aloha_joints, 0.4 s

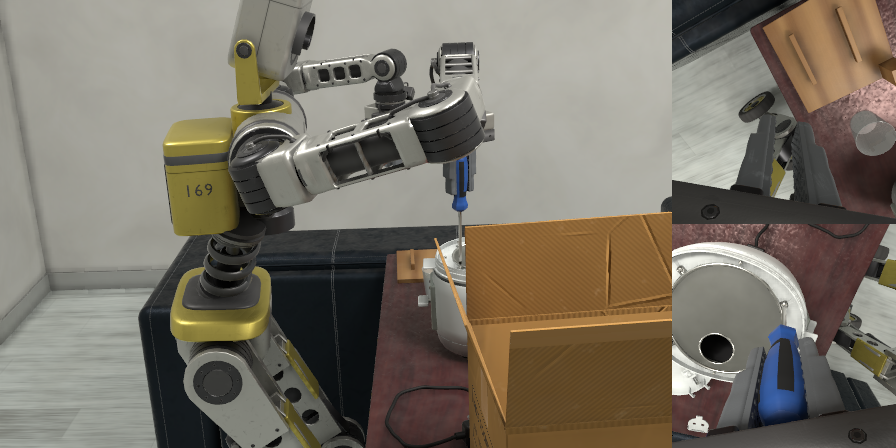R joints 109 28 -88 109 -70 95 -33, 364 -65 323, -1 1 -100, -91 -42 1, 24. L joints 96 96 -87 127 96 -99 74, 291 390 243, -1 0 -100, 69 -73 0, 15. Torso joints 395. Base. Camera 128 -1618 817, 1 94 -33, 100 -4 -7
[1.683, 1.680, -1.511, 2.214, 1.669, -1.720, 1.300, 0.13, 1.904, 0.496, -1.528, 1.897, -1.215, 1.660, -0.575, 0.22, 0.395, 0.000, 0.000, 0.000]

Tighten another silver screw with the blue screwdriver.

[1.683, 1.680, -1.512, 2.214, 1.669, -1.719, 1.299, 0.13, 1.797, 0.499, -1.408, 1.894, -1.272, 1.741, -1.512, 0.00, 0.395, 0.000, 0.000, 0.000]
